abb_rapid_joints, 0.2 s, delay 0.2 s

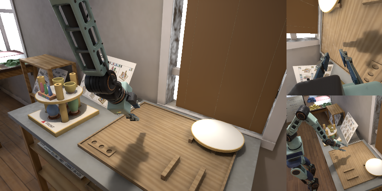R joints 42 39 14 127 -49 -27 81, 551 -147 157, 69 12 -71, -62 -41 -67, 43. Torso joints 426. Base. Camera 52 -542 539, 73 52 -44, 59 -81 2
MoveAbsJ [41.5,38.6,14.0,126.7,-48.6,-27.4,81.3], vmax, fine, tool0;
g_MoveTo 43.0;
Set_torso [425.7];
Set_base [0.0,0.0,0.0];

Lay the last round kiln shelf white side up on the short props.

MoveAbsJ [48.7,52.4,11.3,117.3,-46.7,-42.8,81.7], vmax, fine, tool0;
Set_base [-0.1,-0.2,0.0];
